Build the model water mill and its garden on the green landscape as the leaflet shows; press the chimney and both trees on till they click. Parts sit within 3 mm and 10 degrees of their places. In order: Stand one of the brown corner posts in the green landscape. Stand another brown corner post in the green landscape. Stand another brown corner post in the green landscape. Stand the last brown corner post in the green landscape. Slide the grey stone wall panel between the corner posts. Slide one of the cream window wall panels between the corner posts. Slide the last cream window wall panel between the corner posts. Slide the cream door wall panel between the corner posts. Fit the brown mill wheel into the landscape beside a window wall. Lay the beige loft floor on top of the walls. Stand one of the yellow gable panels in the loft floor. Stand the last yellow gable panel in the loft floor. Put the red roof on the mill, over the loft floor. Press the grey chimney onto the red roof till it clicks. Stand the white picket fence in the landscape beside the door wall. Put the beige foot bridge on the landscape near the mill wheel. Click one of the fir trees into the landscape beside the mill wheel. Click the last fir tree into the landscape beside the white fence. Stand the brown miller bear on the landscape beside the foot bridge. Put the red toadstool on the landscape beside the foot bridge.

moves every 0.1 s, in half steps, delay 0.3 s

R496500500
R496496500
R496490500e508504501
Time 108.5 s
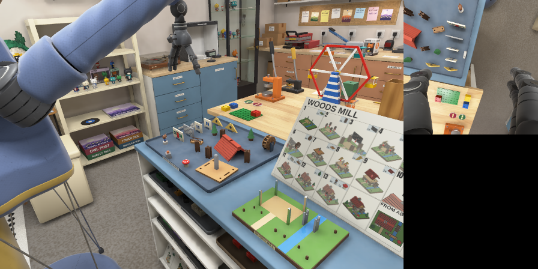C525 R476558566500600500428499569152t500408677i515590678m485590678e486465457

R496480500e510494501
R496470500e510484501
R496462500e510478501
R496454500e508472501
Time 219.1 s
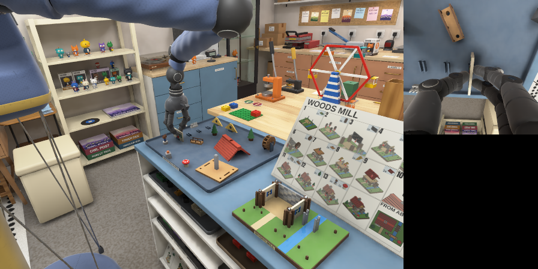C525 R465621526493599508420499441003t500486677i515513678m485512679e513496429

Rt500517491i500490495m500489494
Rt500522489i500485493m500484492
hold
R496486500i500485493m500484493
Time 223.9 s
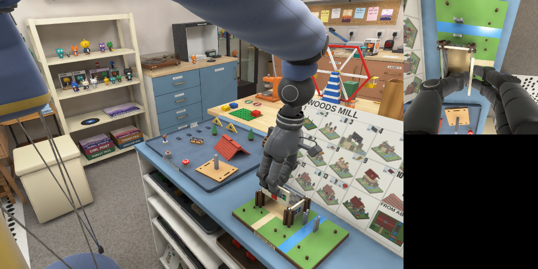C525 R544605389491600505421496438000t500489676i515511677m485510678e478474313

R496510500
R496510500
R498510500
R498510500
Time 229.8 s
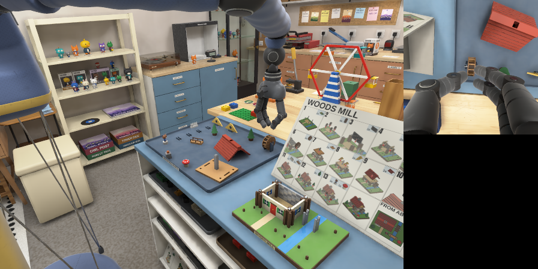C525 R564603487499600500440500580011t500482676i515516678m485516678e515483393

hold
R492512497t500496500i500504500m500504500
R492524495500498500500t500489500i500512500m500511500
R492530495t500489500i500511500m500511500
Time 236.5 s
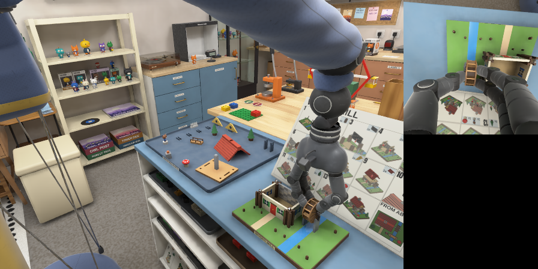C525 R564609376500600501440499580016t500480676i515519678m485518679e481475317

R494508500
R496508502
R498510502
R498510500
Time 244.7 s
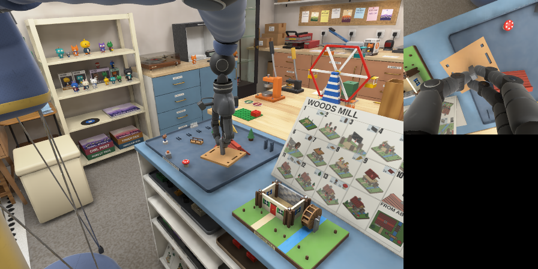C525 R515597443499600502476498597000t500490675i515515678m485504675e498480340

R564498410502510502500
R564498408502510500500
R564498408502510500500
R562498412502510500500
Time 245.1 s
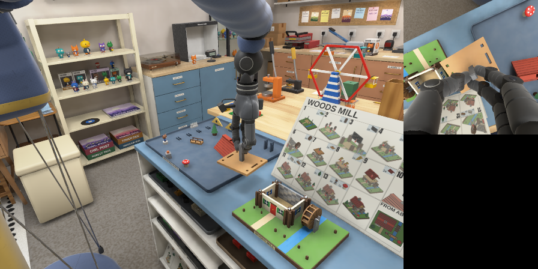C525 R530595424496600504484496599000t500490675i515515678m485504675e489476327

R560502418502508500500
R551506427502506500500
R533516450500504500500
R514524477
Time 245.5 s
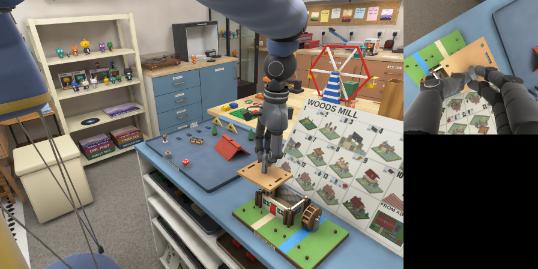C525 R542595407495600506491494599000t500490675i515515678m485504675e482474318

R502518496
Rt500509496i500486494
R496498500500502498500
hold
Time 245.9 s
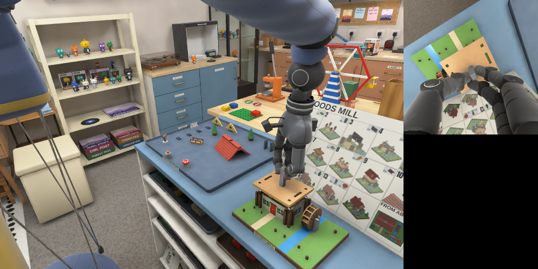C525 R552598394495600507495493600000t500490675i515515678m485504675e481473316

hold
hold
R498502500
R498506500498500498500
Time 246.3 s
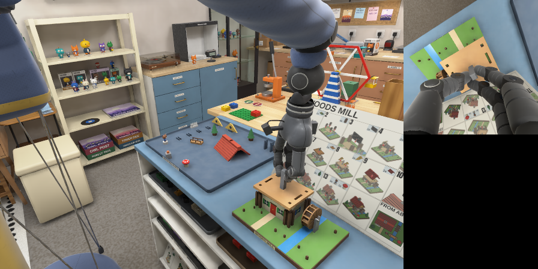C525 R552599393496600507495493600000t500490675i515515678m485504675e480473316

R496508500
R496508500
R496508500
R496508500
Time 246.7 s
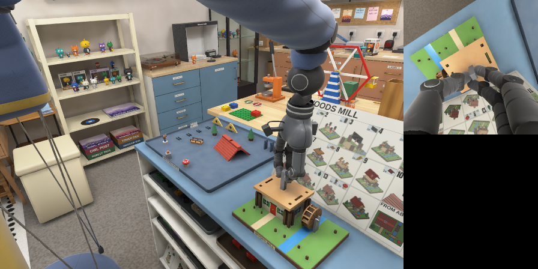C525 R553600393496600507495493600000t500490675i515515678m485504675e481473316

R496508500
R496508500
R496506502
R496496500
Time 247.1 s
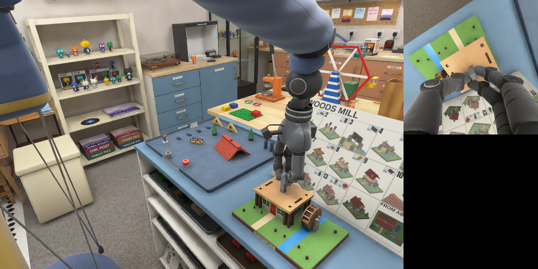C525 R552602393496600506495494600000t500490675i515515678m485504675e481474317

hold
hold
hold
hold
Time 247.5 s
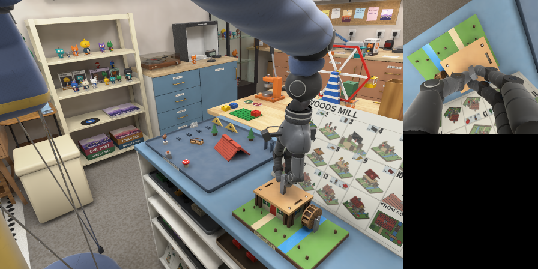C525 R552603393496600506495494600000t500490675i515515678m485504675e481474317

hold
R496498502t500507497i500488495
Rt500503499i500495499m500499500
Rt500499500i500501500m500501500
Rt500498500i500502500m500502500
Rt500497500i500503500m500504500
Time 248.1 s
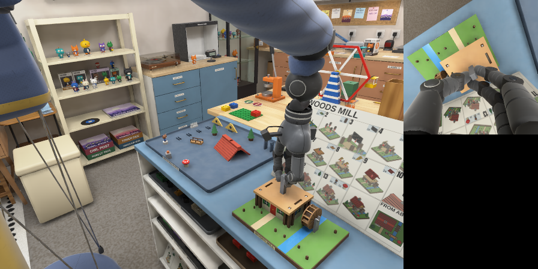C525 R552603393496600506495494600000t500490675i515515678m485504675e481474317

Rt500496499i500504499m500505500
Rt500488500i500509499m500513501
Rt500490501i500507500m500514502
Ri500502500
Rm500507502
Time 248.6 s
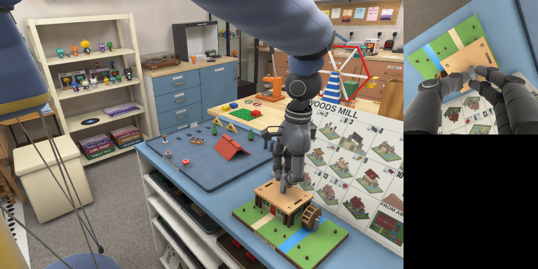C525 R552603393496600506495494600004t500487676i515518678m485507675e481474317

R498496500t500499500i500498500
R498476500
R496454504
R488444527500494502500
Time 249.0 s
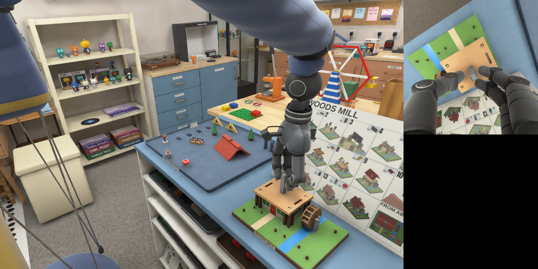C525 R552603393496600506495494600022t500477676i515523678m485520677e481474317

R482450557500488504500
R478468585498480506500
R475488605497474508500
R470498614497468508500
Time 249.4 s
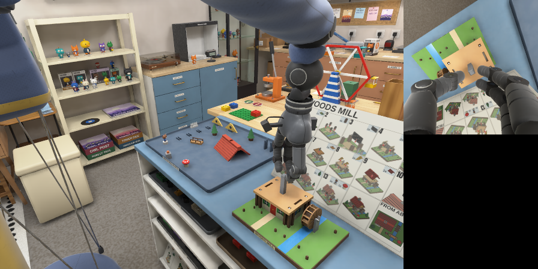C525 R552596395496600506494493600023t500476676i515523678m485522678e480473316

R469500612495466508500
R469498610495466508500
R469500610495464508500e563526610
R471500602495466508500e557516610
